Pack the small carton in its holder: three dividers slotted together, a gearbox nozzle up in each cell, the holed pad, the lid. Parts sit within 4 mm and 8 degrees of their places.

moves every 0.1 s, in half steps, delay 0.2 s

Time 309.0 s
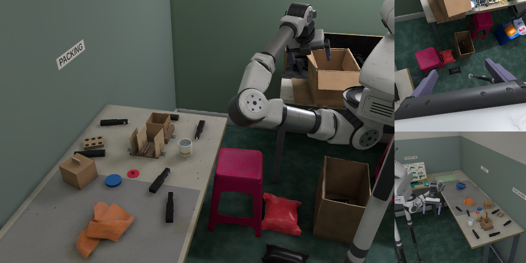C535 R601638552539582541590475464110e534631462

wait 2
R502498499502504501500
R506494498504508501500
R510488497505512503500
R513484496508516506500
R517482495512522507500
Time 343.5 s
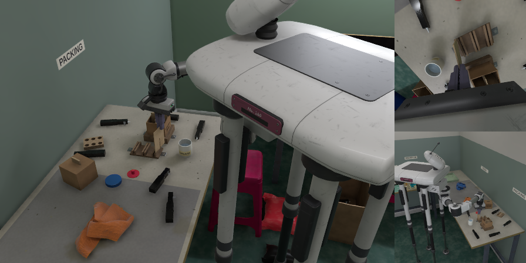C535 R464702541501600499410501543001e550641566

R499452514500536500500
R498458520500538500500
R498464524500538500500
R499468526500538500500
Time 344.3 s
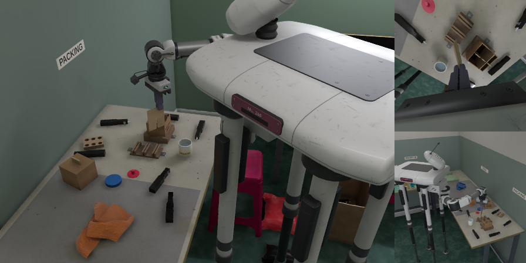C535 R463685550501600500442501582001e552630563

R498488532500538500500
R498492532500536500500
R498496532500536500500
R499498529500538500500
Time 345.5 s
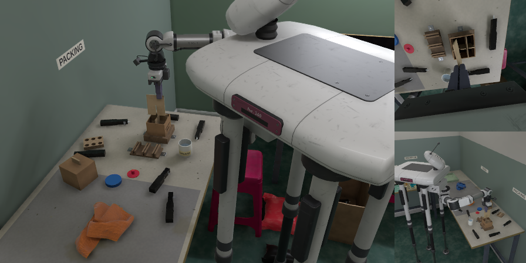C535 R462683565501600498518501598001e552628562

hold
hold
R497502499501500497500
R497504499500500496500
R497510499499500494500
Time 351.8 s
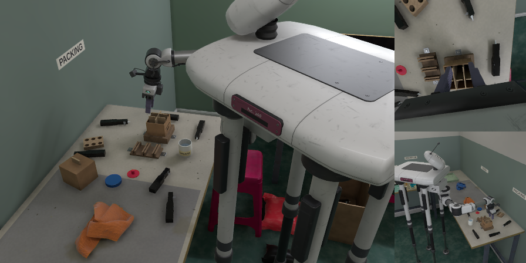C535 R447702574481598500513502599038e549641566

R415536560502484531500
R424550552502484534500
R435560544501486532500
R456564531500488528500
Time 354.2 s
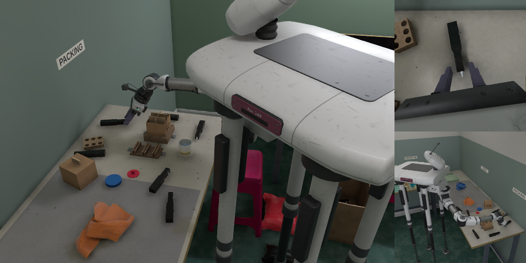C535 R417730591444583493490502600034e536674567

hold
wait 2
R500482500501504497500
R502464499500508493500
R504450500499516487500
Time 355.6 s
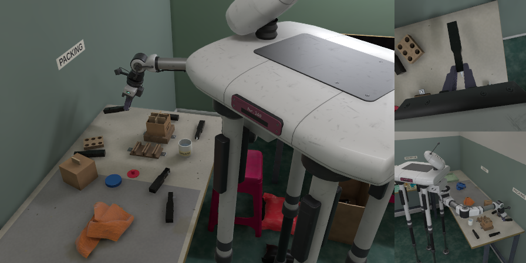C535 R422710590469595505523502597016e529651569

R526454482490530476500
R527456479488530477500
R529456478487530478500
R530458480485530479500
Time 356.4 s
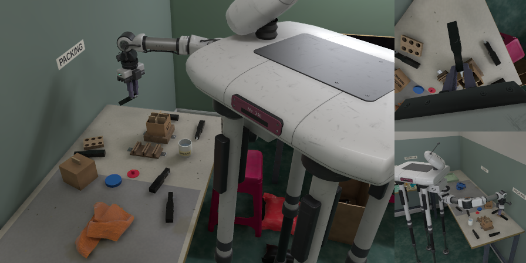C535 R433690583504600496563501578016e520634565

R530468473481530484500
R528470474479532485500
R527474475477532486500
R527476475477530486500
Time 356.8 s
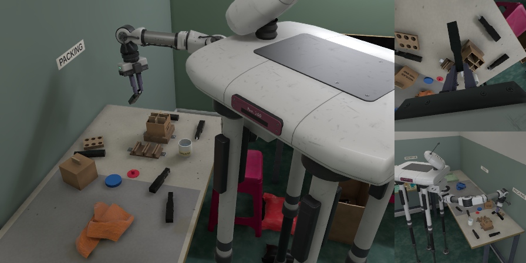C535 R440683578515597481579500562016e518631564

R527478475477530488500
R523480477475530489500
R522482478475530489500
R519486477476530491500
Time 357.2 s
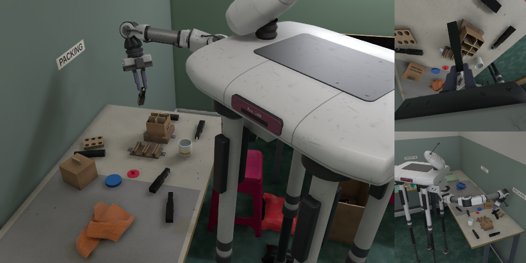C535 R445678572518591462591500542016e520631565

R517488478475530494500
R516490481474532495500
R513492483475532497500
R510498485475530497500
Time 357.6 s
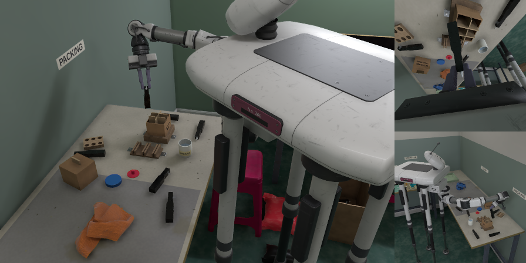C535 R449674568513582444598499521016e525634566

R506500487474530499500
R504504491473530502500
R503506493476530503500
R500508496478526502500
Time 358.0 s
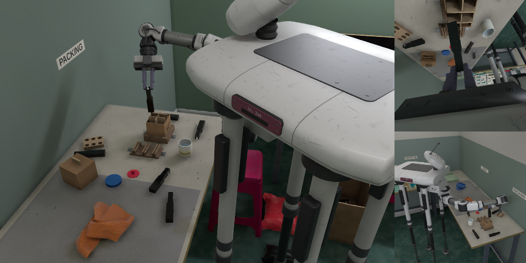C535 R452673564500570428600499499016e533638567

R498506497482520501500
R499504498489512502500
R500502500
hold
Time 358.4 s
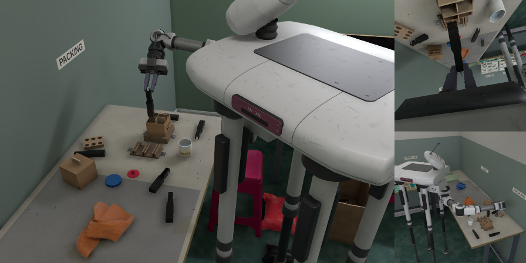C535 R452675563485557419598498481016e541644568

hold
R500508500
R501518502
R502524503
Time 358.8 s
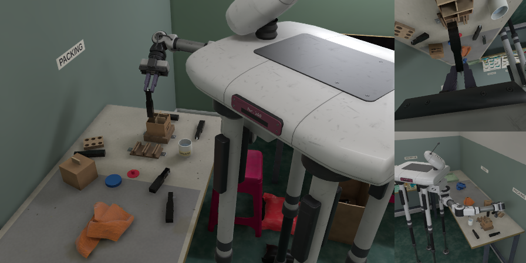C535 R452675563483556419598498479016e542645568

R503524505
R505522504
R505518504
R501516502
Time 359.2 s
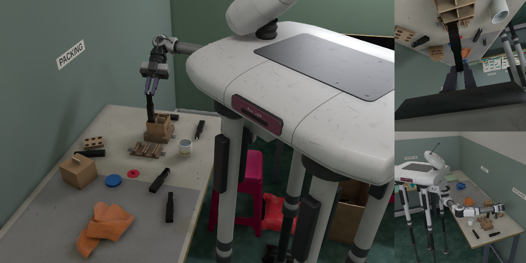C535 R452679563483556419598498479016e542647568

R500514500
R500510500
hold
hold
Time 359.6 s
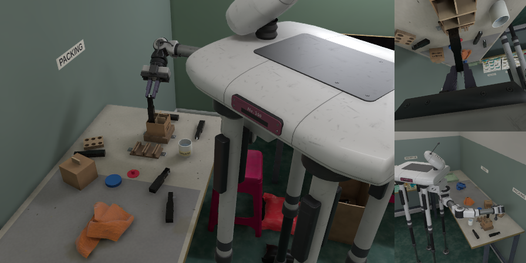C535 R452683564483556419598498479016e542649568

hold
R499518498
R499538498
R499554498
R499562498
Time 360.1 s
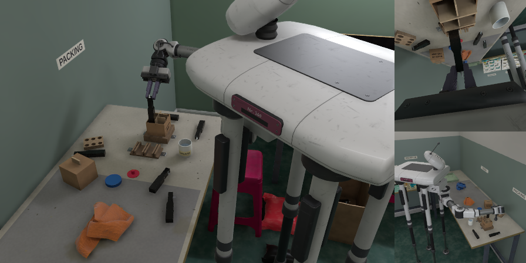C535 R452684564483556419598498479016e542649568

R500560500
R500550500
R500534500
R500518500
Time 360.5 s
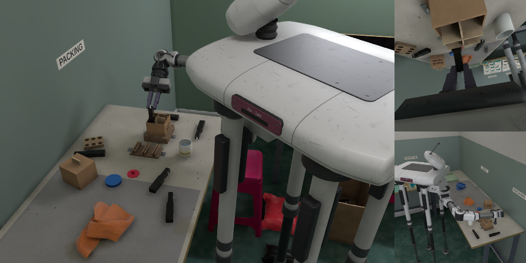C535 R452696563483556419598498479016e542656569

R500508500
hold
hold
R500502500500500500510
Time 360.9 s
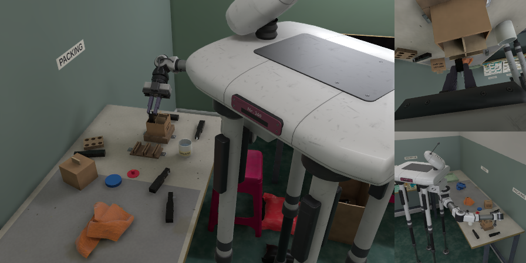C535 R452701563483556419598499479016e542658569

R500502500500500500506
hold
hold
hold
hold
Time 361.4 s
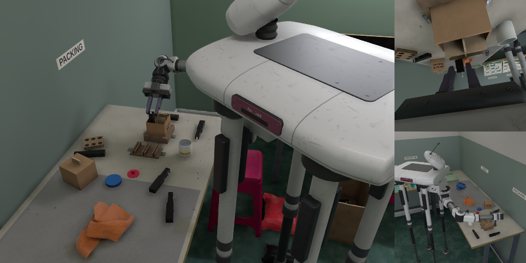C535 R452702563483556419598499479026e542658569

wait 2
R502484508500498500500
R505470516502496499500
R506468517504488500500
R505476513507478500500
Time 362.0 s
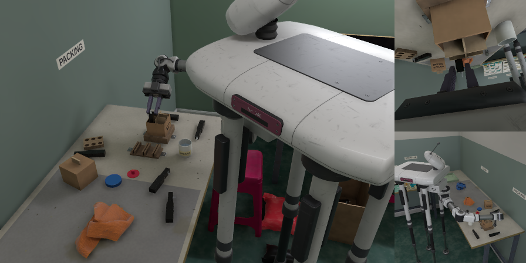C535 R452701564484556419598498479022e542658569

R504490514511470498500
R503502517512464497516
R502510522512462500500
R500514528513462502500e432474496
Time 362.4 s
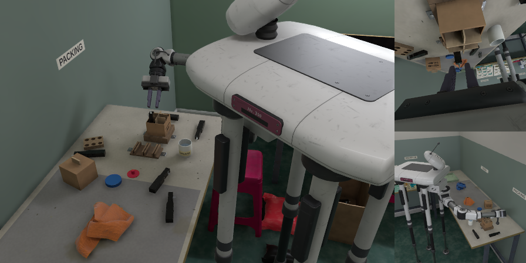C535 R454696567495560420600499493022e535653569

R498518532513462502500e429462491
R497518537514462503500e429460487
R494522541514462503500e427470483
R493524544514462503500e429484482
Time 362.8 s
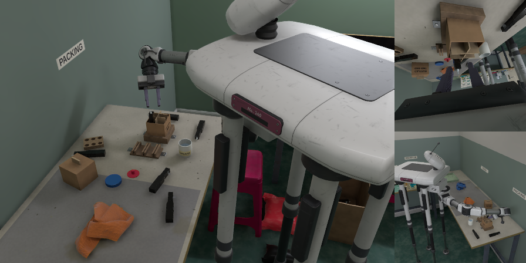C535 R454698573516566427598499520038e521649568

R492526545513462506500e430490481
R493528546511462507500e432496480
R494528548511462507500e439504480
R491530547511460507500
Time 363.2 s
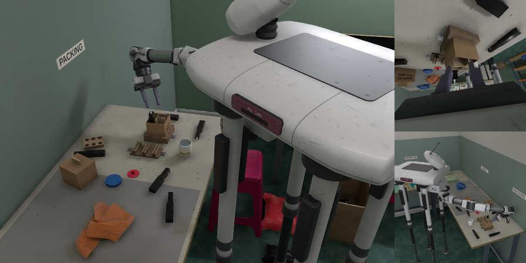C535 R452703582532573439589500546038e506645564

R491532547511460507500
R492530545512462509500
R492530542511462510500
R491528540509462511500
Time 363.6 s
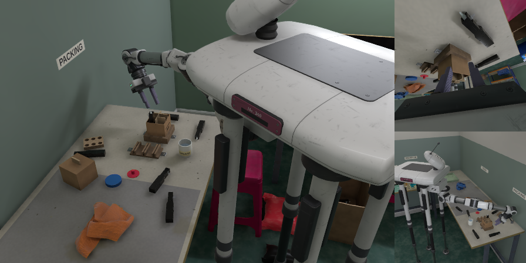C535 R451709592542579455573500569038e494647560

R490528538506462510500
R492524533506462510500
R493522527507462512500
R496518524507464512500
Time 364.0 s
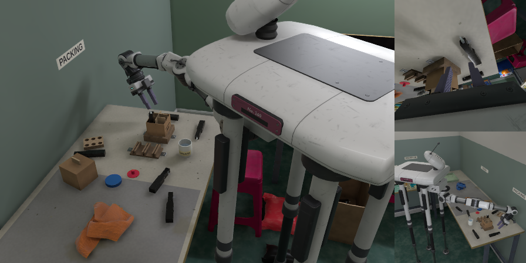C535 R449715600546584472551501586038e490650558

R496514516503468510500
R496510509502474508500
R498506504
R498502501501496502500
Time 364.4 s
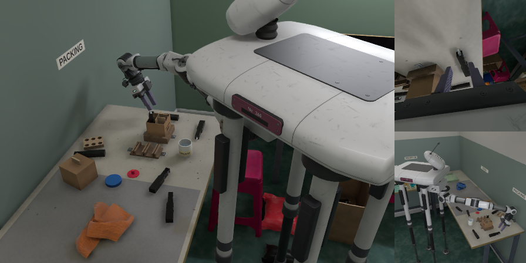C535 R448719605544589487528501596038e493647560

R500500500
hold
hold
R502516499
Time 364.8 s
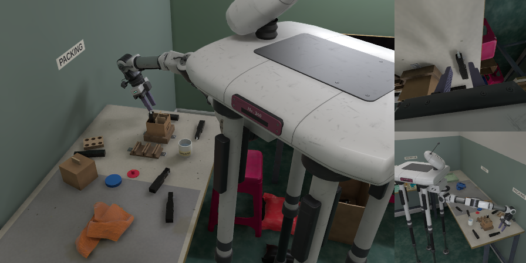C535 R448720606543590490521501598038e494646560

R504534500
R506540499
R506534499
R506526499
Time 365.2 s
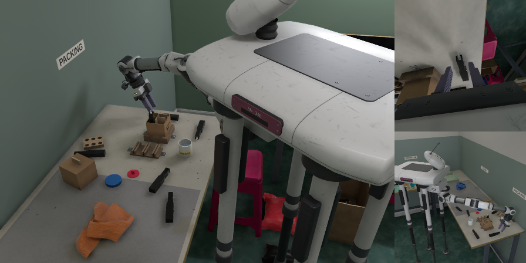C535 R448723605543590490522501598038e495648561

R506518499
hold
R502502499
hold
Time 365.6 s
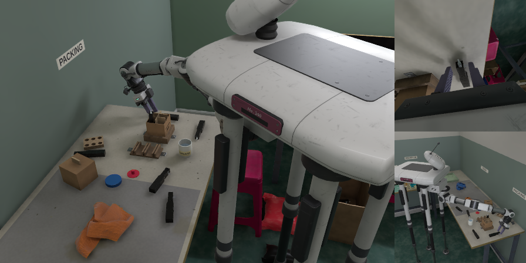C535 R450729605543590490522501598038e496650561

R500500500500500500462
hold
hold
hold
hold
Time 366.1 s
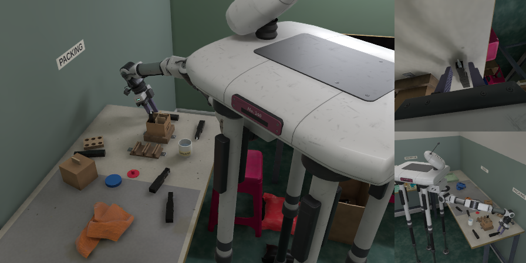C535 R450729605543590490522501598037e496650561

hold
hold
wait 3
R500486500500496504500
R500470500501492506500
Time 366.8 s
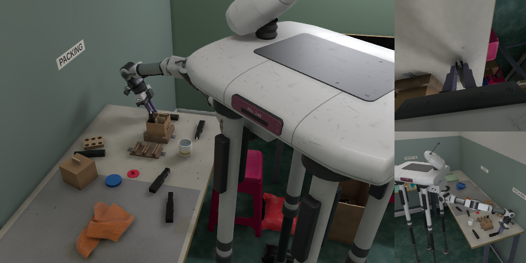C535 R450729605543590490522501598016e496650561

R498458501503486512500
R496456498502480520500
R498454497501476525500
R496454493500474528500
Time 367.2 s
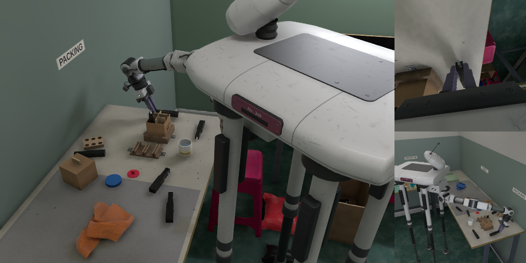C535 R449723605538592494514501599016e500645563

R497454490500474528500
R497456488499474526500
R498454485498474527500e566464500
R499454482496472528500e564468499
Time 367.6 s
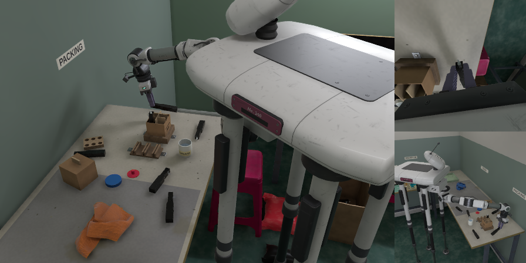C535 R449714603519598500495501600016e515634565

R499452479493472527500
R501452478492474526500
R502452476492474526500
R502454473492474526500
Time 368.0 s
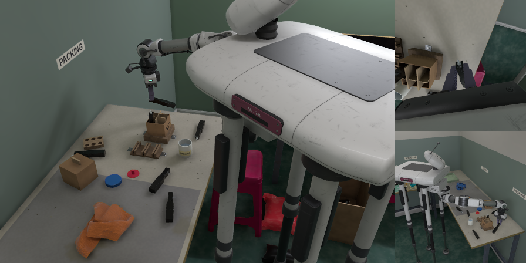C535 R448704600499600498475502597016e529628564

R501454471489472525500
R501454471487472524500
R503456470486474523500
R505456469486474523500
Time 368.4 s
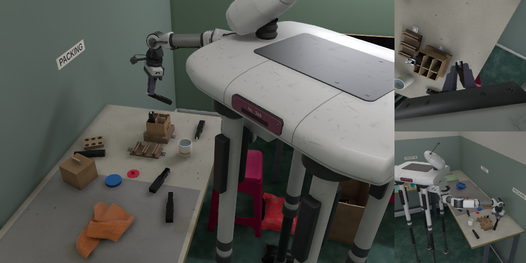C535 R448694594481598489457502590016e541627564

R505458469484472524500
R505458469483472522500
R505460469482474520500
R505462469480474521500
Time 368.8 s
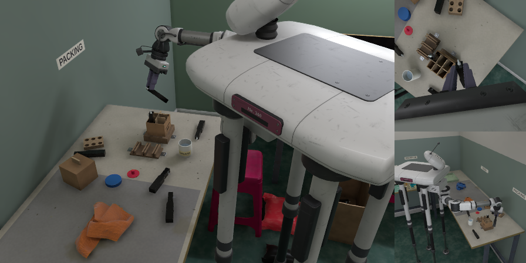C535 R449685588469591474440502580016e549632564

R505464469479474520500
R506466471479474520500
R504468472478472518500
R505470474477472516500
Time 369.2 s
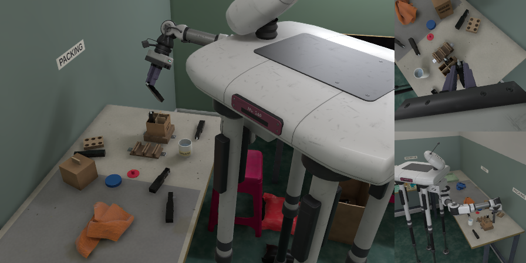C535 R450676581462581455426503567016e552639565

R505474474476472514500
R506476475476474514500
R505480478476474514500
R508484481475474513500
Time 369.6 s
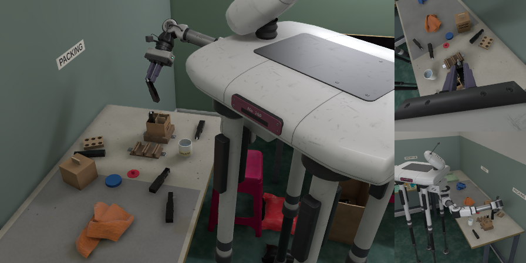C535 R451670576464567435413503550016e549645567

R507486484474472511500
R506490487475474508500e461518505
R504494491478478506500e463514504
R503496493483482506500e469514502
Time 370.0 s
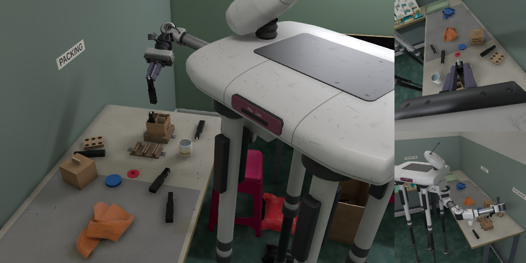C535 R453667572473550418405502532016e543652569

R502498496490488503500
hold
hold
R500510500
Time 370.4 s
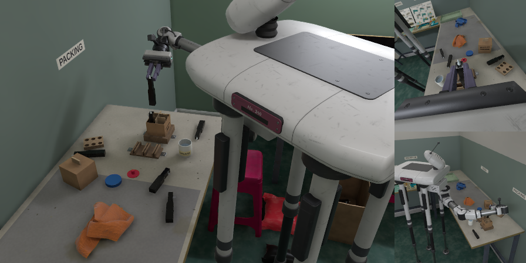C535 R454666571481541411402502521016e536655569

R497522499
R497538499
R498546501
R500542500
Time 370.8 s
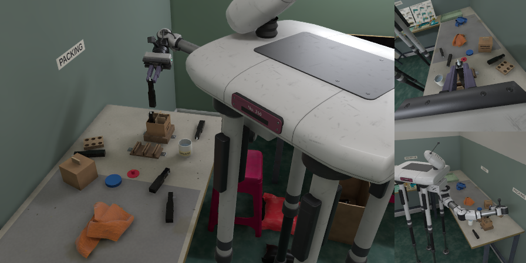C535 R453669571481541411402502521016e536656569

R500532500502500499500
R502522499
R502516499
R500514500
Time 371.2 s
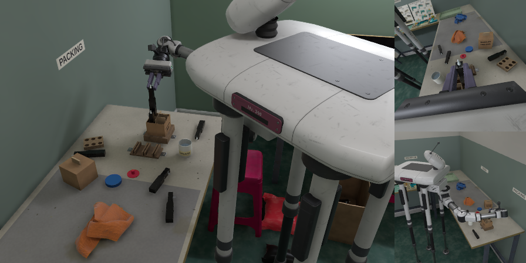C535 R453677571481541411402502521016e536660569

R500510500
R500506500
hold
hold
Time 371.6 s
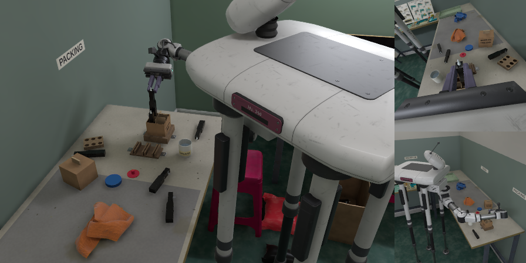C535 R453679571481541411402502521016e537662569

hold
R500516500
R502532499
R502550499
R501558502
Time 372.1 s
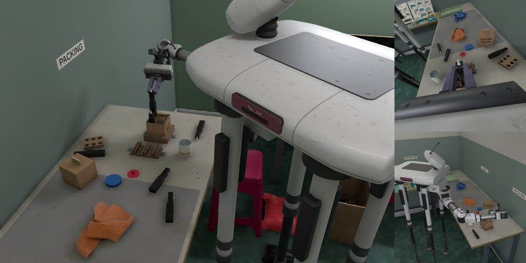C535 R453682570481541411402502521016e537663569

R501562502
R500560500
R500552500
R500540500
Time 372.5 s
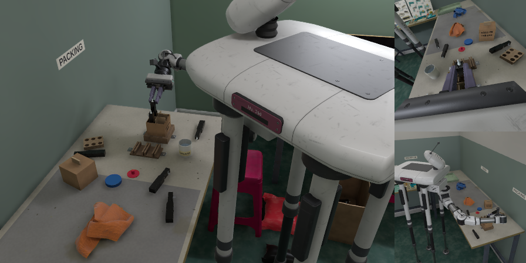C535 R454694570482541411402502521016e537669568

R500526500e500506500
R500516500
R500506500
hold
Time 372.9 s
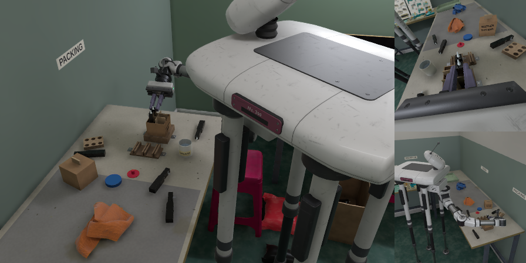C535 R454701570482541411402502521016e537673568

hold
R500500500500500500510
R500500500500500500506
hold
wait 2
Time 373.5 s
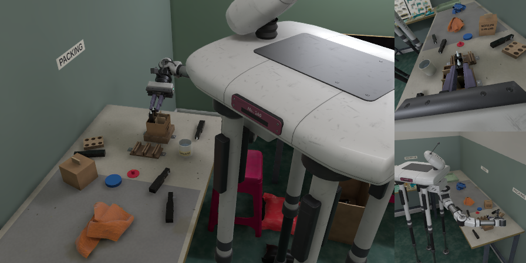C535 R454701570482541411402502521019e537673568

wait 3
R501484509500502500500
R502466515500504500500
R496454512502512499500
R486452504503522498522
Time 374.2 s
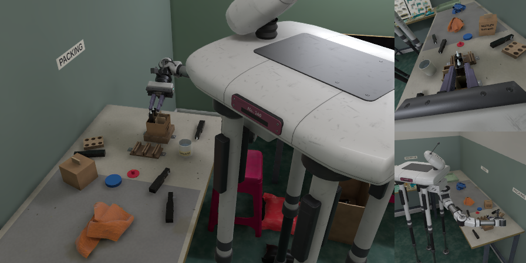C535 R454701571481541411402502522022e537672568

R471460490506530499500
R458472476508536498500
R444486466507538496500e548486495
R433496458507538496500
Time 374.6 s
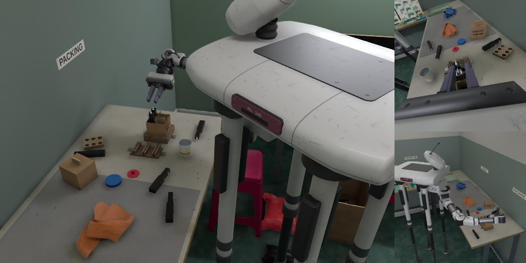C535 R451691572469544416406502535022e542668568

R422510451507538496500
R414522446507540496500
R413532445505538497500
R414536442505538497500
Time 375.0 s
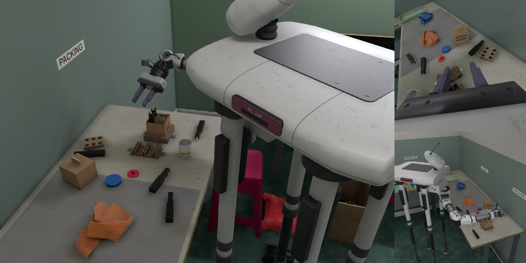C535 R437690563450550429419503559044e549666567

R413542440506536494500
R414546442506536494500
R415552444504536495500e445438510
R420554448504536495500e429410505
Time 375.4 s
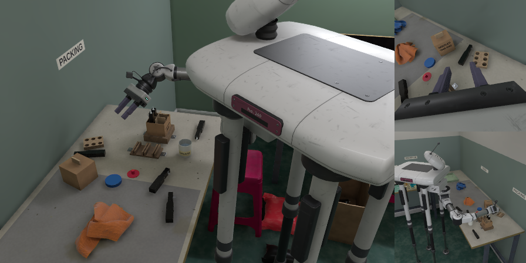C535 R419697551435555447438503578044e547664568

R434548456504534495500e415396498
R448544464504530495500e410388486
R455540468502524496500e388360465
R465536472500522496500
